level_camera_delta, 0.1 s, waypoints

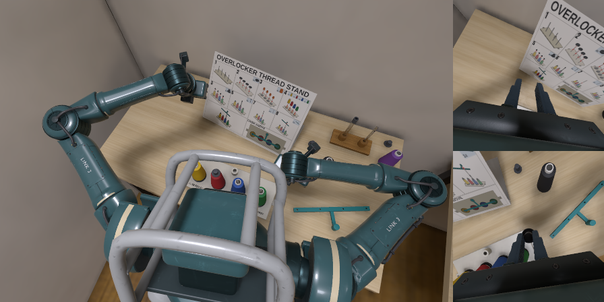R 177 788 294, 18 95 25, 82 0 -58, 17. L -137 691 560, 11 88 45, 97 0 -23, 29. Base. Camera 963, -5 90 44, 100 5 0

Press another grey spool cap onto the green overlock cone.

R450493479499494500483 L500500500500501501500 B501499500
